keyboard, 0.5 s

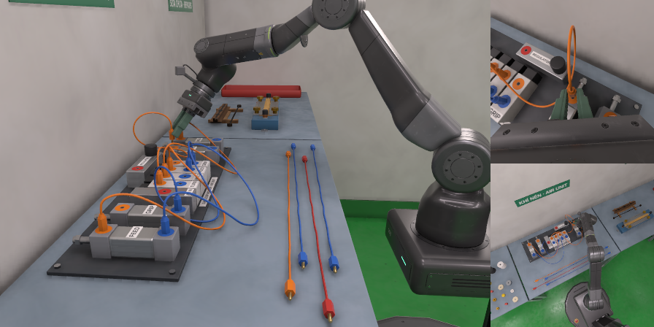R -198 298 1074, -56 76 -32, -49 0 87, 14. Base. Camera 1194, 0 34 94, 100 1 0

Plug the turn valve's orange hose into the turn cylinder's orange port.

> d1 f10 x14
